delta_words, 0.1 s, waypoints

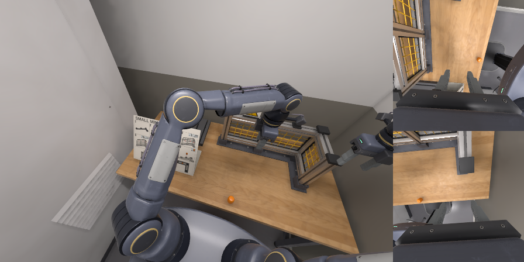R 536 437 234, 0 100 0, 96 0 -30, 60. L 265 477 358, 0 100 0, -29 0 -96, 41. Base. Camera 838, 0 75 66, 100 0 0

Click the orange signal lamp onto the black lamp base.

R down 1 tipaway 0 open 1 L left 30 down 54 near 38 cw 1 open 20 B499500500
